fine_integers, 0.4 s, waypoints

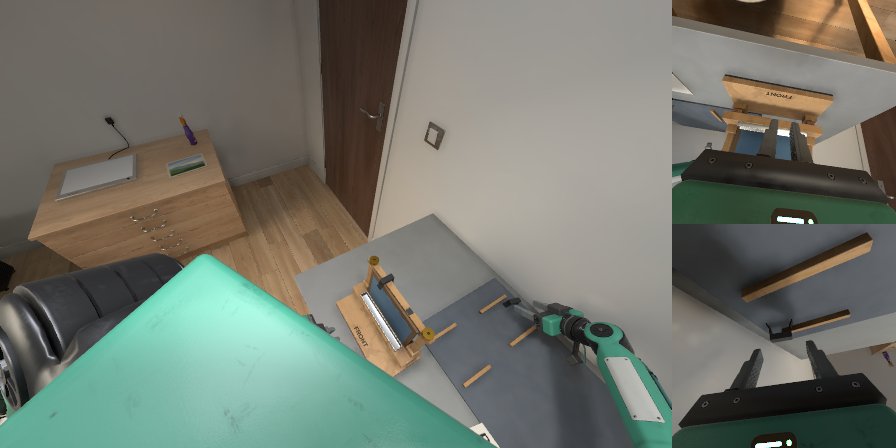R 710 -331 79, 50 50 -70, -71 70 0, 64. L 279 154 145, 57 -33 -76, 50 87 -1, 18. Base. Head 32 50. Camera 118 40 865, 54 34 -77, 53 -85 0
71030,-33117,7904,-9180,21996,3797,6373,27881,15422,14503,6265,23598,-2417,1776,0,0,0,5615,8722

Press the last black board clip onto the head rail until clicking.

73636,-31147,3865,-9201,22082,3797,6373,27906,15448,14490,6252,23597,-2432,1776,1,2,1,5610,8721
